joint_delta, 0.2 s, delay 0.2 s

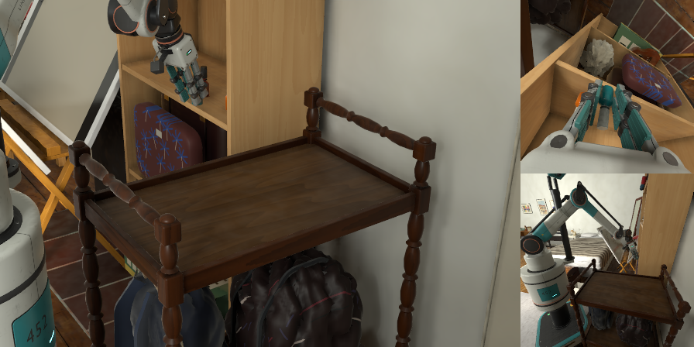R joints -82 52 132 -9 67 22, 176 803 801, 20 36 -91, -88 47 0, 27. Torso joints 24. Camera 637 -890 1420, -15 89 -43, 98 18 1

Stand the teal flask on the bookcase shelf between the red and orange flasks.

R499577425472508575473
